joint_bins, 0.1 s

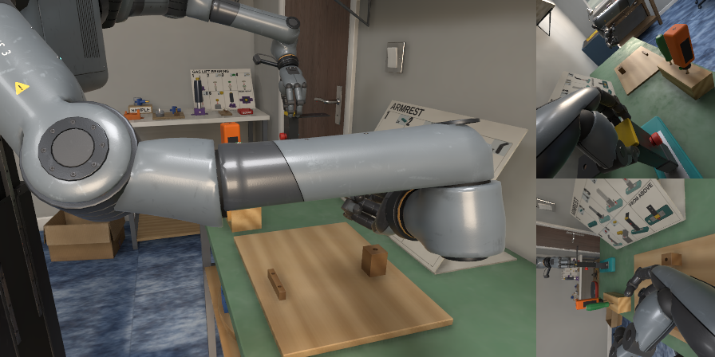R joints 34 29 -12 62 108 -101 39, 533 -132 211, -70 70 14, 47 60 -64, 30, tips 17 14 108, 27 79 110, 6 44 75, -13 40 66. L joints 60 89 -76 73 144 -72 -93, 517 470 221, 2 -3 -100, -23 97 -4, 40, tips 16 -22 123, 26 -79 124, 6 -79 124, -14 -43 57. Torso joints 770. Camera 405 -678 400, 4 95 -32, 100 -4 -1

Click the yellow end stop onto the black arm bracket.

127 128 128 129 128 128 128 81 128 128 128 128 128 128 128 128 128 128 128 128 129 130 129 131 128 128 130 67 128 128 128 128 128 128 128 128 128 128 128 128 128
